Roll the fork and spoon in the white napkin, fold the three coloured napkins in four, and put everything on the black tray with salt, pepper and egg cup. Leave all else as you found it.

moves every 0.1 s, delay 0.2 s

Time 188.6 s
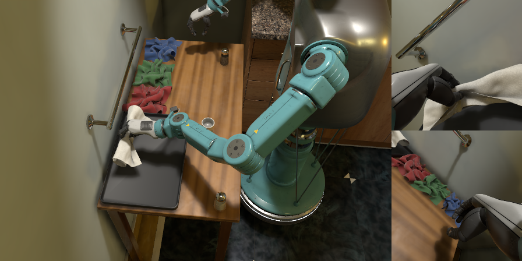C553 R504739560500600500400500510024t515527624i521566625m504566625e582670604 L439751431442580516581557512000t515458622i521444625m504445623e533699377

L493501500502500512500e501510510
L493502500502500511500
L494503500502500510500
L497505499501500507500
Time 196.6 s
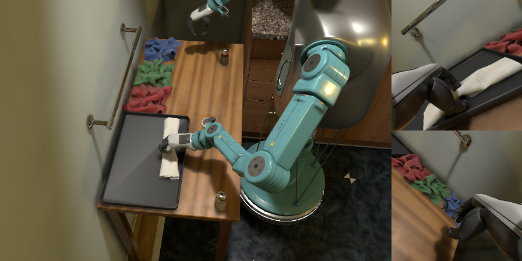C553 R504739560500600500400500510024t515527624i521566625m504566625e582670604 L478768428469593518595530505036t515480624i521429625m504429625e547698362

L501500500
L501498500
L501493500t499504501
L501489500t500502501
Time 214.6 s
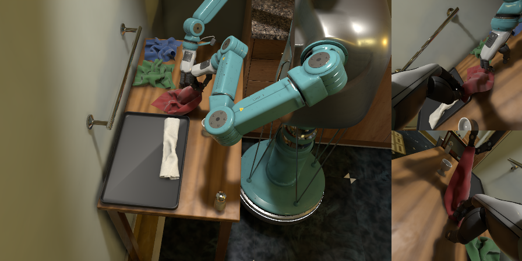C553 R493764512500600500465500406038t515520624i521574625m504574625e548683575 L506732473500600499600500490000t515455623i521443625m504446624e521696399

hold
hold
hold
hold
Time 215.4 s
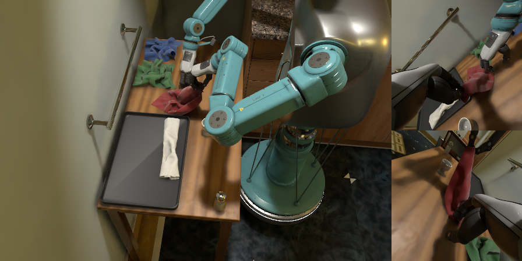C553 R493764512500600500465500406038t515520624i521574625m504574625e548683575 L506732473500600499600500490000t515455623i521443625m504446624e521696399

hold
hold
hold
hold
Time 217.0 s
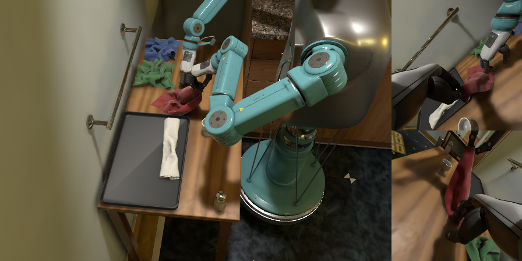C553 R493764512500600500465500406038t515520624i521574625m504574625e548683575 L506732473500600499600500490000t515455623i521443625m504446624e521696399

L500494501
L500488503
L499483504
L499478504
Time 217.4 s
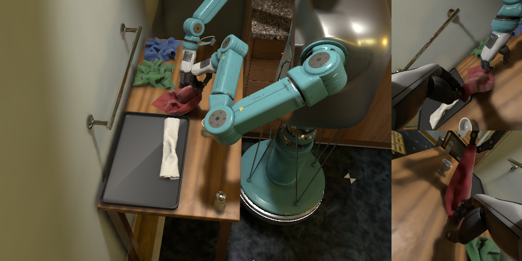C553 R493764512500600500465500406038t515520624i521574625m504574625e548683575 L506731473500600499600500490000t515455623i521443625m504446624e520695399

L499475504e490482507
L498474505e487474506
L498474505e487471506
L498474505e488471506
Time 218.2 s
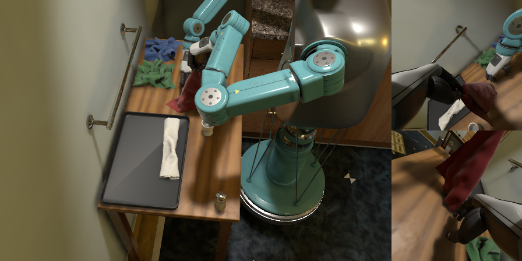C553 R493764512500600500465500406038t515520624i521574625m504574625e548683575 L505710477500600500600500490000t515455623i521443625m504446624e513679405

L499480504e496473503
L499486503e498479503
L499491502e499485501
L499495501e499492499
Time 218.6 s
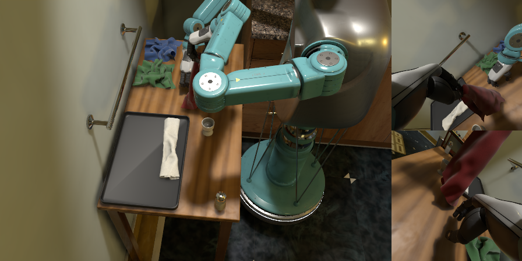C553 R493764512500600500465500406038t515520624i521574625m504574625e548683575 L504701479500600500600500490000t515455623i521443625m504446624e510667406

Le500497500
hold
hold
R501500500
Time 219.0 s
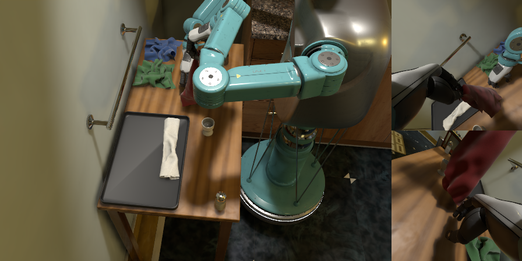C553 R493764512500600500465500406038t515520624i521574625m504574625e548683575 L504699479500600500600500490000t515455623i521443625m504446624e510663407

hold
hold
hold
hold
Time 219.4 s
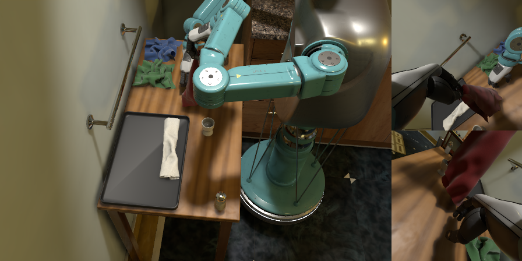C553 R493764512500600500465500406038t515520624i521574625m504574625e548683575 L504699479500600500600500490000t515455623i521443625m504446624e510663407

hold
hold
hold
hold
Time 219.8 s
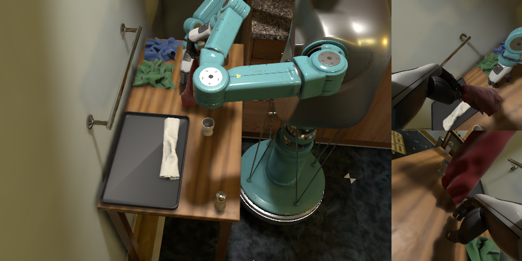C553 R493764512500600500465500406038t515520624i521574625m504574625e548683575 L504699479500600500600500490000t515455623i521443625m504446624e510663407

hold
hold
hold
hold
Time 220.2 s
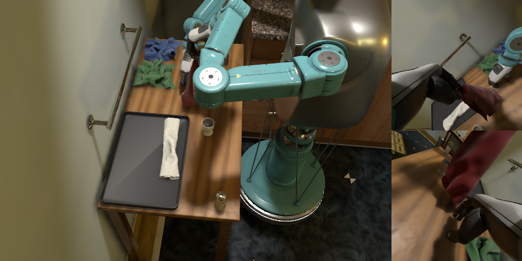C553 R493764512500600500465500406038t515520624i521574625m504574625e548683575 L504699479500600500600500490000t515455623i521443625m504446624e510663407

hold
hold
hold
hold
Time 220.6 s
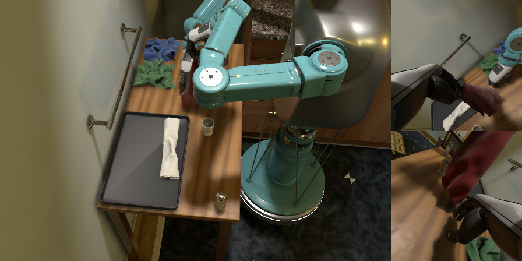C553 R493764512500600500465500406038t515520624i521574625m504574625e548683575 L504699479500600500600500490000t515455623i521443625m504446624e510663407

hold
hold
hold
hold
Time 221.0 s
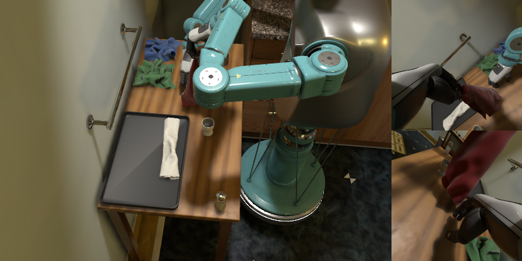C553 R493764512500600500465500406038t515520624i521574625m504574625e548683575 L504699479500600500600500490000t515455623i521443625m504446624e510663407

hold
hold
hold
hold
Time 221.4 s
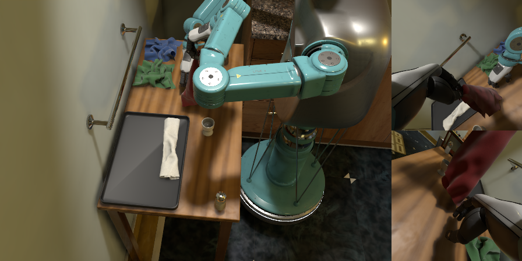C553 R493764512500600500465500406038t515520624i521574625m504574625e548683575 L504699479500600500600500490000t515455623i521443625m504446624e510663407

hold
hold
hold
hold
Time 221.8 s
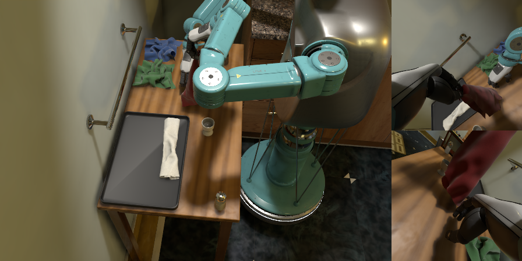C553 R493764512500600500465500406038t515520624i521574625m504574625e548683575 L504699479500600500600500490000t515455623i521443625m504446624e510663407

hold
hold
hold
hold
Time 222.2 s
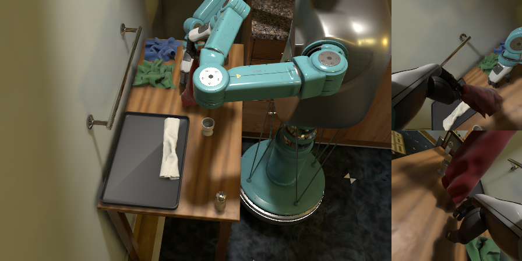C553 R493764512500600500465500406038t515520624i521574625m504574625e548683575 L504699479500600500600500490000t515455623i521443625m504446624e510663407

hold
hold
hold
hold
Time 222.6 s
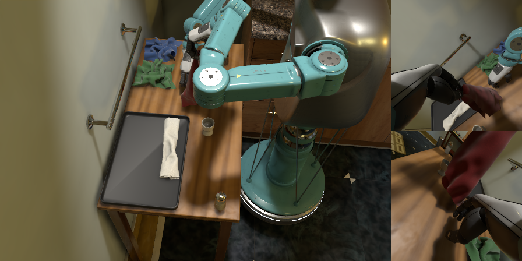C553 R493764512500600500465500406038t515520624i521574625m504574625e548683575 L504699479500600500600500490000t515455623i521443625m504446624e510663407

hold
hold
hold
hold
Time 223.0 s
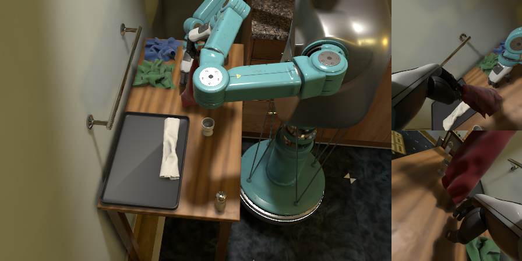C553 R493764512500600500465500406038t515520624i521574625m504574625e548683575 L504699479500600500600500490000t515455623i521443625m504446624e510663407

hold
hold
hold
hold
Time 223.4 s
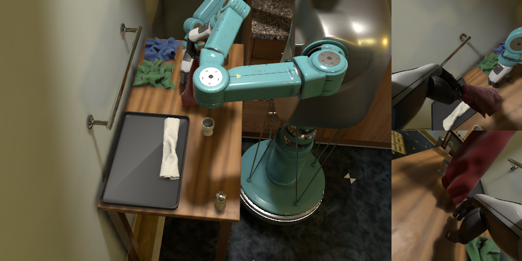C553 R493764512500600500465500406038t515520624i521574625m504574625e548683575 L504699479500600500600500490000t515455623i521443625m504446624e510663407

hold
hold
hold
hold
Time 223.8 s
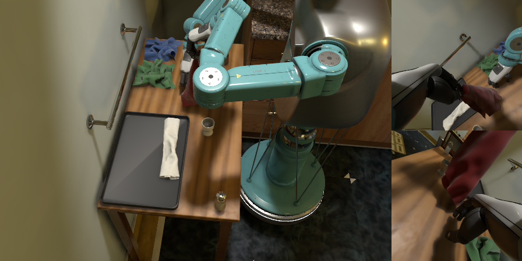C553 R493764512500600500465500406038t515520624i521574625m504574625e548683575 L504699479500600500600500490000t515455623i521443625m504446624e510663407

hold
hold
hold
hold
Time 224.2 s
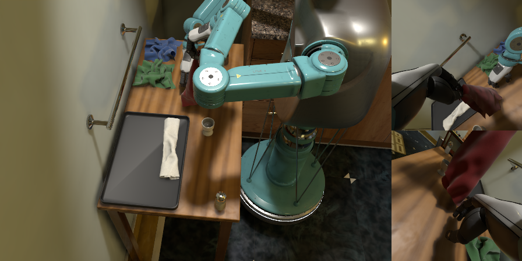C553 R493764512500600500465500406038t515520624i521574625m504574625e548683575 L504699479500600500600500490000t515456623i521443625m504446624e510663407

hold
R499499501 L500500500500502500500
R499499502499501499500 L501499500500504500500e500492495
R498498503499502498500i500499500 L501499501500508500500e501485492
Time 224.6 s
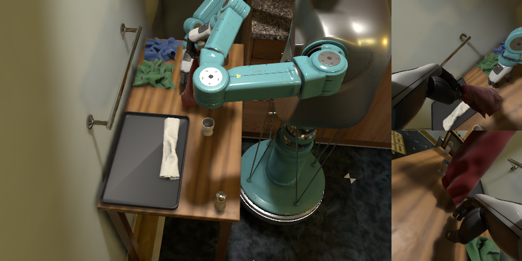C553 R493764512500600500465500406038t515520624i521574625m504574625e548683575 L504699479500600500599500490000t515456623i521443625m504446624e510663407

R498497505498503497500i499500500 L501498502500512500500e502483489
R497495506498503497500t500504500i500498500m500499500 L501497502500516500500
R497495507498504496500t500501500i500499500 L502497502501518500500
R496495507498504496500t500503500i500498500 L502497503501519500500
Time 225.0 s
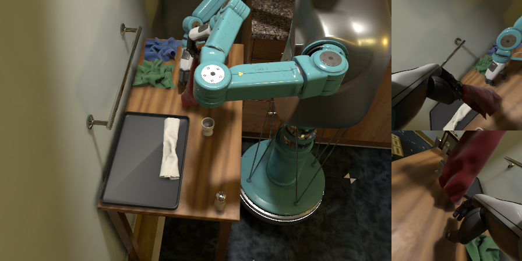C553 R493763513503600498462499407038t515520624i521573625m504574625e548683576 L504699480500600500597500476000t515456623i521443625m504446624e510658404

R496495507498504496500t500499500i500499500m500499500 L502497503500519500500
R497495507498504496500t500503500i500498500 L501497503500519500500
R497494507498505495500t500499500i500501500 L501497502500519500500
R496495507497505495500t500503500i500498500m500499500 L501498502500519500500
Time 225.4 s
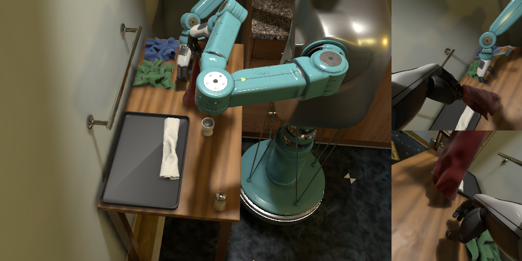C553 R491760516509599495457499410034t515523624i521572625m504572625e549683576 L505698481500600500587500451000t515456623i521443625m504446624e511658398

R496495507497504496500t500499500i500501500m499500500 L502497503500519500500e503499488
R497495507498504496500t500503500i500497500m500499500 L502497503501519499500
R497495507498504496500t500499500i500499500m500498500 L502497503500519499500
R496495507498504496500t500503500i500498500m500499500 L501497502500519500500
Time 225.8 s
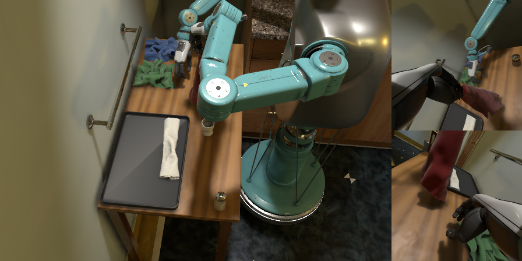C553 R490758519515598490451499413033t515524624i521571625m504572625e549683577 L506697482500600500570500429000t515456623i521443625m504446624e513658393

R496495507498504496500t500499500m500499500e498496500 L501497503500519500500
R496495507498504496500 L501497502501518500500
R497495506498504496500t500499500 L502498502500519500500
R498495504497504495500m500499500 L502498502500519500500
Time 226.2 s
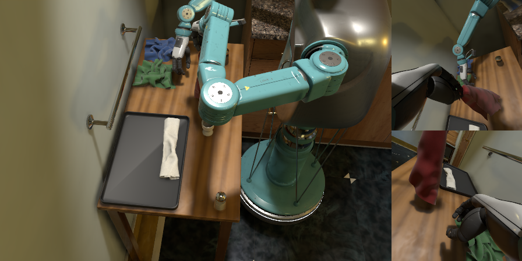C553 R489756522520597486446499416030t515525624i521569625m504570625e549682577 L506695483500600500548500412000t515456623i521443625m504446624e514659390

R498494503497504496500 L502498503500519500500
R498494501497504496500 L501499502500519500500
R499493500497505496500 L501499501500519500500
R500493499497505496500 L502499501500519500500t501492497i500509497
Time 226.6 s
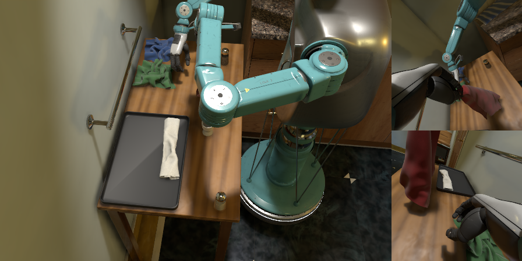C553 R488754523525595481441499419030t515524624i521569625m504569625e549682578 L507694484500600500522500403000t515456623i521443625m504446624e514660389

R500493499496504496500 L502500501500519500500e498501505
R499494499496504496500 L502500502500519500500t501493497i500508497
R499494499497504496500 L501499502500519500500
R499493498497504497500 L501499501500519500500t501490496i499510496m500503499
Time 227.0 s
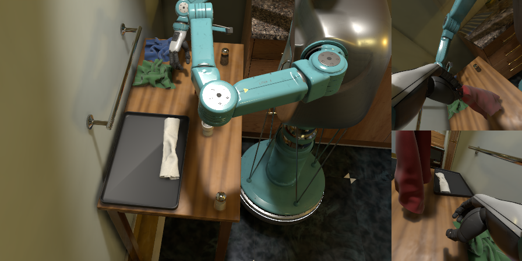C553 R488751523529592475436499423030t515524624i521569625m504569625e549681578 L508694484500600500495500400000t515456623i521443625m504446624e513662391

R500493498496504497500 L501499501500519500500t501492497i499508497m500502499
R500494499496504496500 L502499501500519500500t501493497
R500494499497504496500 L502500501500519500500
R499494498497504496500 L501500501499519500500
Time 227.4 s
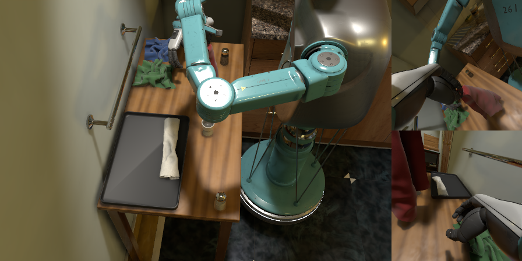C553 R488748522532589468431498427030t515524624i521569625m504569625e550681579 L508694485500600501468501405000t515456623i522444625m504446624e512663395

R499493498497504496500 L501499502499519500500
R500494499496504496500 L501499502500519500500
R500493499496504497500 L502500501500518500500t501491497i499508497
R500494499497504497500 L502500501500516500500t501493498e498497514
